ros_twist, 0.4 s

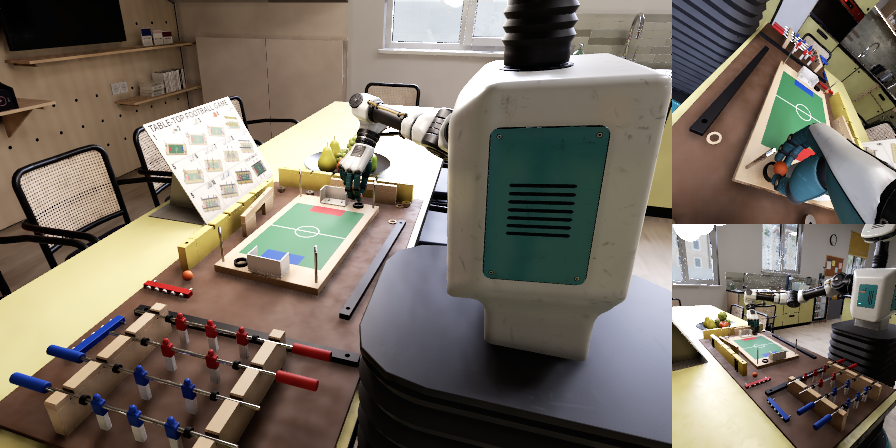R 355 -608 814, 0 0 -100, 27 96 0, 15, tips 15 32 124, 24 62 125, 7 62 125, -11 43 56, -22 42 51. Base. Camera 79 496 1286, 27 -85 -45, -95 -30 0

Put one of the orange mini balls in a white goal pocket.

twist: {linear: {x: -0.001, y: 0.000, z: -0.030}, angular: {x: 0.00, y: 0.00, z: 0.00}}
gripper: {position: 0.000}
thumb: {thumb_x: 0.000, thumb_y: 0.000, thumb_z: 0.000}
index: {index_x: 0.000, index_y: 0.000, index_z: 0.000}
middle: {middle_x: 0.000, middle_y: 0.000, middle_z: 0.000}
ring: {ring_x: 0.000, ring_y: 0.000, ring_z: 0.000}
little: {little_x: 0.000, little_y: 0.000, little_z: 0.000}
cmd_vel: {linear: {x: 0.000, y: 0.000}, angular: {z: 0.000}}
